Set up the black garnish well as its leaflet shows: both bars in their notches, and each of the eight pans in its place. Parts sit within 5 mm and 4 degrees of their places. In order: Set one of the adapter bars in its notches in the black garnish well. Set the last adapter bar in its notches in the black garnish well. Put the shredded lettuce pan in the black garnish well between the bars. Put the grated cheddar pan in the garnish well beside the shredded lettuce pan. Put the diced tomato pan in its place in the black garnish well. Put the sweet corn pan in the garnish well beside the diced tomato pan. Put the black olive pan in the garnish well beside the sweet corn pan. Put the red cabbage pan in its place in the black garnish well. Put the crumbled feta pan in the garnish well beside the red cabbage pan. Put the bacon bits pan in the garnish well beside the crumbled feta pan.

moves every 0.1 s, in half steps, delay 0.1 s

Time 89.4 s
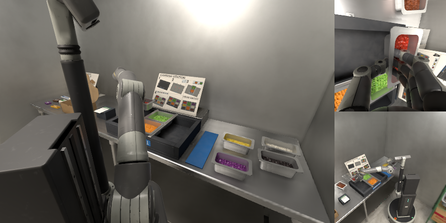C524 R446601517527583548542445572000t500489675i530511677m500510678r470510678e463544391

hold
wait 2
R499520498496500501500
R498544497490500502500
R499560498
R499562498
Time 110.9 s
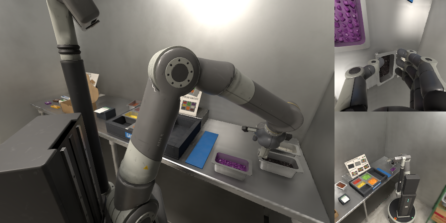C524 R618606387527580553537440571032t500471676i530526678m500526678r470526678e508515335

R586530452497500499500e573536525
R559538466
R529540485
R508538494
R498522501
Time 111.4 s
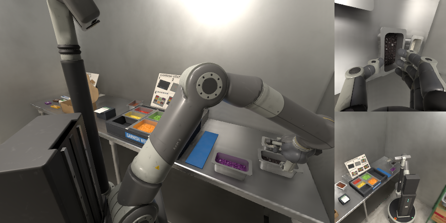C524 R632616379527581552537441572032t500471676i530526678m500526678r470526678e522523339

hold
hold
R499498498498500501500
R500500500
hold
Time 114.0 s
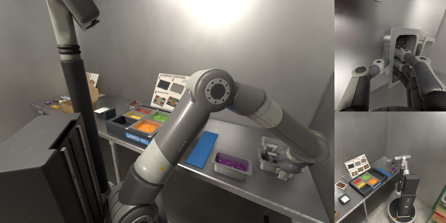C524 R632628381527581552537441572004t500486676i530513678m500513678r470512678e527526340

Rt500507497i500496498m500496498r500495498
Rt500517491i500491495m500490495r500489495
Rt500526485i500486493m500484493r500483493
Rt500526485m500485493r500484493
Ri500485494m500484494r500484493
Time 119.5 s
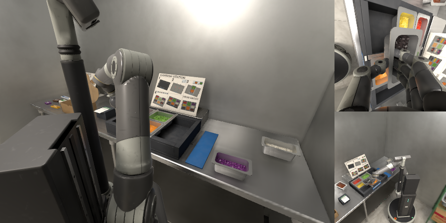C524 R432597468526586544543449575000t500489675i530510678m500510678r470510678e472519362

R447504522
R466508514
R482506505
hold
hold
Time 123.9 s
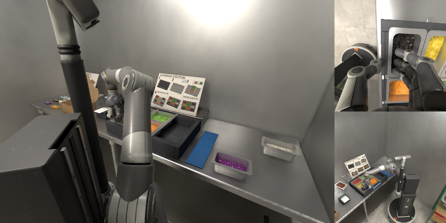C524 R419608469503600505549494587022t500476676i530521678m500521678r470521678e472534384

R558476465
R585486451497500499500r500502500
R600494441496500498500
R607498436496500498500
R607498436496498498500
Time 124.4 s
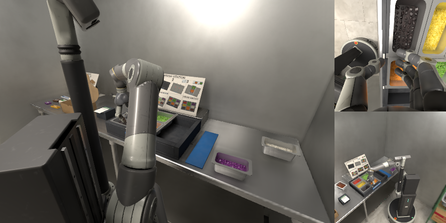C524 R442605455504600504549495587028t500473676i530525678m500525678r470525678e484522366

R607498436495498496500
R607498436
R604498436498500497500
R605500434499498496500
R607500436499498496500
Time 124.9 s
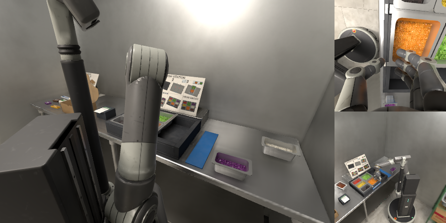C524 R472605437507600503548494588028t500473676i530525678m500525678r470525678e485512341

R607498436501498494500
R605498434504498495500
R605500434505500494500
R604500436508500494500
R607500436510498493500
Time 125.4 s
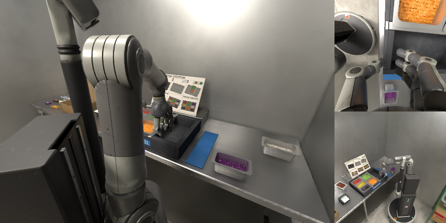C524 R501605419511599508546488588028t500473676i530525678m500525678r470525678e471508321

R605498434512498492500
R605500434513500494500
R605500434513500494500
R605500434514498493500
R605500434517498493500
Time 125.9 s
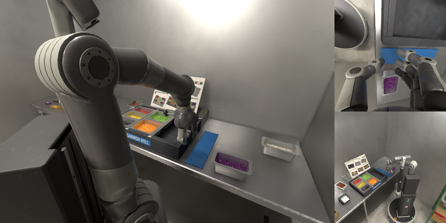C524 R530605401516596521543474586028t500473676i530525678m500525678r470525678e461509312

R604500433519500492500
R607500433519500492500
R605502434519500492500
R604512436519500492500
R598522437519500492500
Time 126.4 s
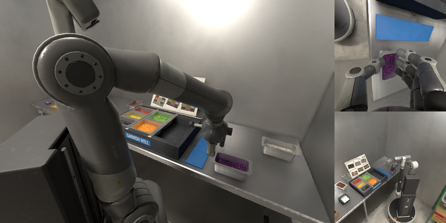C524 R560606383522589539540455580028t500473676i530525678m500525678r470525678e465509310

R577532449515500494500
R554540465511500495500
R526542485509500496500
R507536495
R500522500
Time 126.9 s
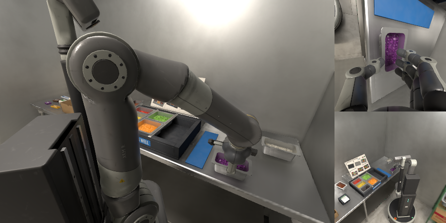C524 R572616375524584548539446575028t500473676i530525678m500525678r470525678e475508313

R498506501
hold
hold
hold
hold
hold
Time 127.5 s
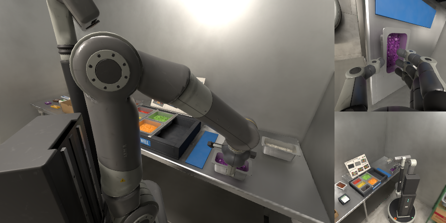C524 R572616375525584548538446575028t500473676i530525678m500525678r470525678e475508313

hold
hold
R499500503
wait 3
R502520499
R502540499502498499500
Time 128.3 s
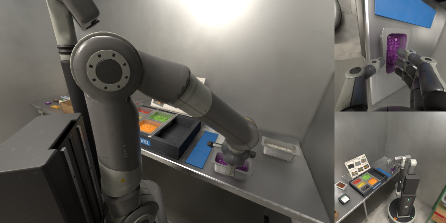C524 R572618375525584548538446575028t500473676i530525678m500525678r470525678e476508314

R500544500
R500536500
R501528502
R505522507t500503500i500497500m500497500r500496500
R503512508t500506498i500498499m500497499r500497499
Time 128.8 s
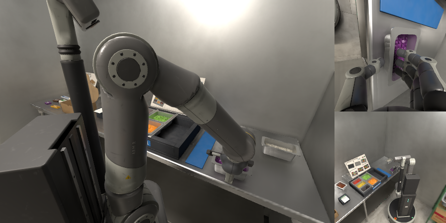C524 R573628376525584549538445575027t500474676i530524678m500524678r470524678e482508318

Rt500503500i500498500m500498500r500497500
Rt500507498i500497499m500497499r500496499
R500498500t500514495i500493498m500493498r500492498
Rt500503501i500497501m500497501r500496501
Rt500500502m500498501r500498501
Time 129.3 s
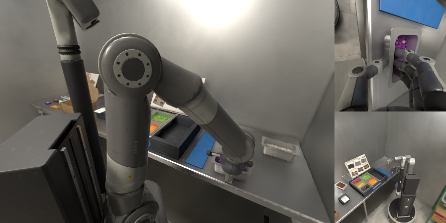C524 R573628376525584549538445575010t500485673i530518676m500518677r470517677e483508318

Rt500498503i500499501m500498501r500498501
Rt500502501i500496500m500496500r500495500
Rt500503500i500496500m500496500
Rt500504500i500496500m500496500r500495500
Rt500504500i500496500m500496500r500495500
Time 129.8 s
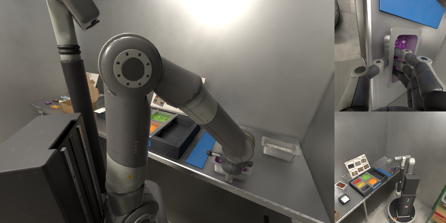C524 R573628376525584549538445575006t500485675i530515678m500514678r470513678e482508318

Rt500504500i500496500m500496500r500499500
Rt500501500i500496500m500496500
Rt500499500i500499500m500501500
Rt500510496i500495498m500495498r500492497
Rt500521490i500490495m500489495r500487495
Rt500527485i500486493m500485493r500483493
hold
Ri500486494m500486494
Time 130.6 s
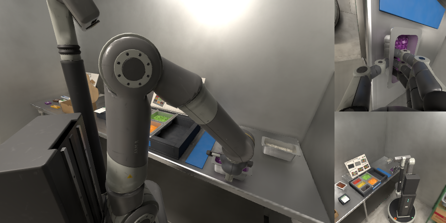C524 R573628376525584549538445575000t500489675i530511677m500511677r470510678e483508318

hold
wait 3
R502496499
hold
hold
hold
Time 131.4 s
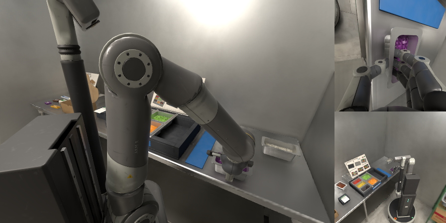C524 R573628376525584549538446575000t500489675i530511677m500511677r470510678e483508319

R498494501
R498488501503500498500
R501476502505500497500
R502466503
R502452503504500499500
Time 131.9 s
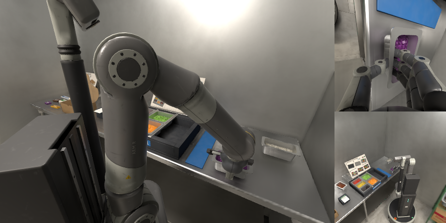C524 R573623377526583550537444574000t500489675i530511677m500511677r470510678e480508317

R500440500
R499426498
R496418508
R480420541500502500500
R460430576
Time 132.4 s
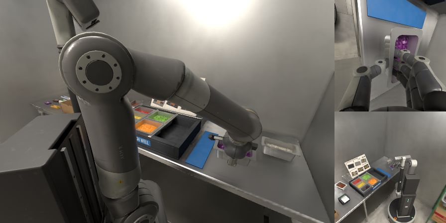C524 R571602383526582550538443573000t500489675i530511677m500510677r470510678e470508311

R446456598
R443480607500502500500
R443494610
R439496613
R440498610502500499500
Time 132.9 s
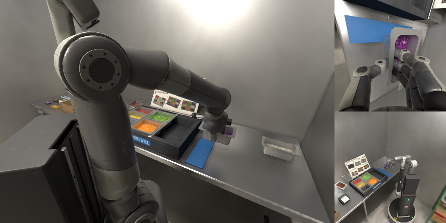C524 R555598413527583549539444573000t500489674i530511677m500510677r470510678e469508314

R440496610502502499500
R440498610
R440498610
R440498610503502501500
R440498610
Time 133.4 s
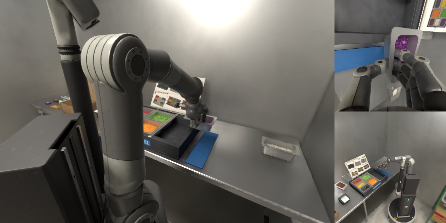C524 R540598441527583548540445573000t500489674i530511677m500510677r470510678e478508325

R440498610
R441498609502500499500
R448498594
R459502574
R474506547503500501500
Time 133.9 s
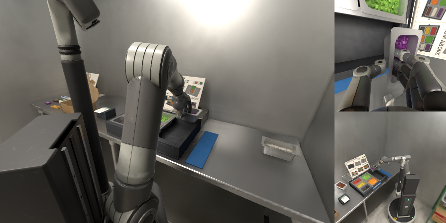C524 R526599468528583548541445573000t500489674i530511677m500510677r470510678e491512342

R487512526
R495508511
R497500502502500499500
hold
hold
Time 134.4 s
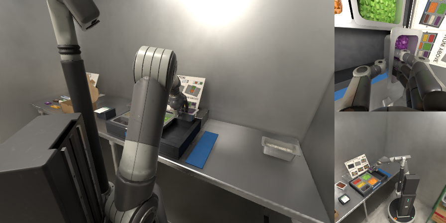C524 R524601472528584548541445573000t500489674i530511677m500510677r470510678e492514346

hold
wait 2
R499520496498498501500
R499544496494498502500
R499560498t500524487m500485493
R497562499
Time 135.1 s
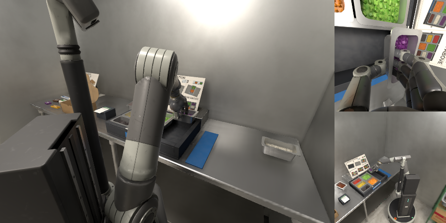C524 R524607472526585545541448575000t500489674i530511677m500510677r470510678e494515349

R500552500
R503542501
R501530502
R500522500
R501512502
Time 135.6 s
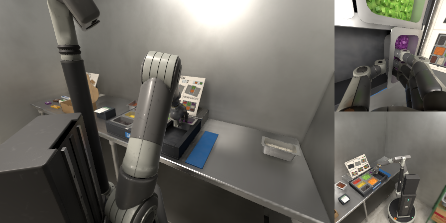C524 R524620472526585545541448575000t500489674i530511677m500510677r470510678e496517353

R502508503500500500500t500518491i500489495m500489495r500489495
Rt500506498i500496499m500496499r500496499
R502500499t500499500i500501500m500501500r500501500
Rt500498500i500502500m500502500r500502500
Rt500497499i500503499m500503499r500503499
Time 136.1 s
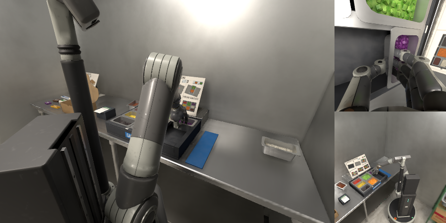C524 R524622473526585545541448575001t500488675i530513678m500512678r470511679e497518354

R500500500t500496499i500504499m500504499r500504499
R500500500t500490500i500509500m500509500r500510500
Rt500491501i500507501
hold
hold
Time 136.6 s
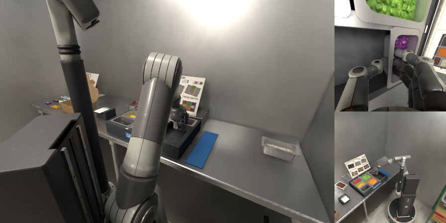C524 R524622473526585545541448575019t500479675i530521678m500521678r470521678e496518354

hold
hold
Ri500501500
Rt500499500
hold
R500502500
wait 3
R497496495t500496500i500503500m500504500r500504500
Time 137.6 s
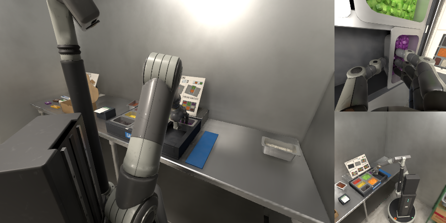C524 R524622473526585545541448575023t500476675i530522678m500522678r470522678e497518354

R496494491
R496482491i500503500r500503500
R497470495
R498456497
R502448496t500499500i500501500m500501500r500501500
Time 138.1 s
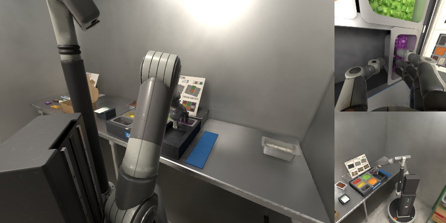C524 R523618471526585545541448575030t500472675i530525678m500526678r470526678e495516351

R519446489502500499500
R540450480
R569466467503500498500
R596484456505500497500
R608494449505502497500
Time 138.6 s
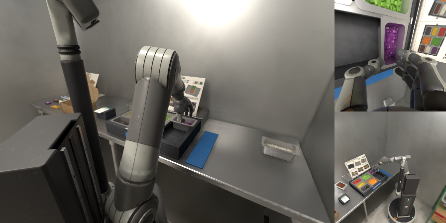C524 R535606465528584547540445573032t500472675i530526678m500526678r470527678e494513342

R607498448505502497500
R607500448505502497500
R609500447505502497500
R609502447
R607500448503502498500
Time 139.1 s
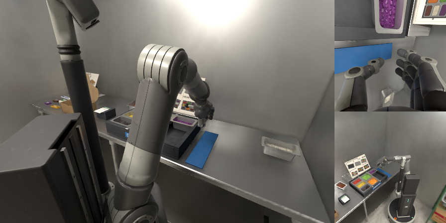C524 R568605449531580551539441570032t500472675i530526678m500526678r470527678e500513335

R608500449505502497500
R608500449
R608500449503502498500
R607500448
R607500448502502499500
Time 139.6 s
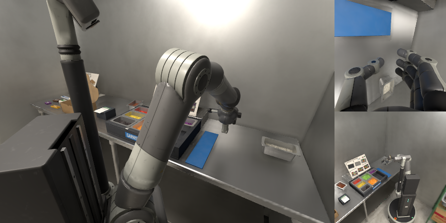C524 R595605436533578553539438568032t500472675i530526678m500526678r470527678e513516330

R607500448
R608500449501502502500
R608500449
R608500449500502500500
R607502448500502500500
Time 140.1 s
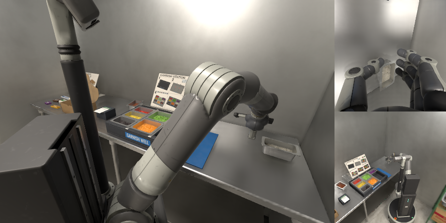C524 R625605422533578553541438567032t500472675i530526678m500526678r470527678e530525325

R606510449498502501500
R602522451498502501500
R578534465
R553540475500502500500
R525538487
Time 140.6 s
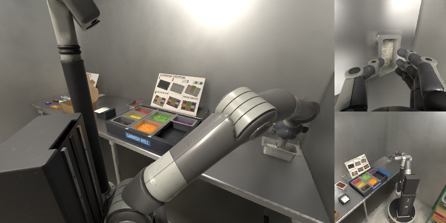C524 R652612409532580551543440567032t500472675i530526678m500526678r470527678e546539323

R506534498
R498520501
hold
hold
hold
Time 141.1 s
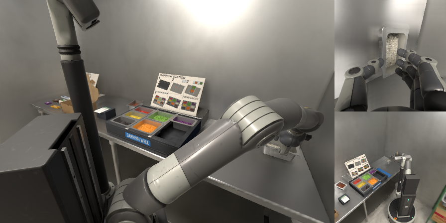C524 R653617408532580551543439567032t500472675i530526678m500526678r470527678e548540323

hold
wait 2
R498520501498502501500
R498540501
R500544500
R501536497
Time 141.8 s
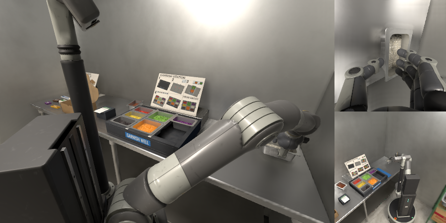C524 R653624409532580550543440567032t500472675i530526678m500526678r470527678e549542324

R501528502
R503522508t500503500i500497500m500497500r500496500
R505512507t500506498i500497499r500496499
R502502503t500502500i500497500r500497500
Rt500507498i500496499m500497499r500496499
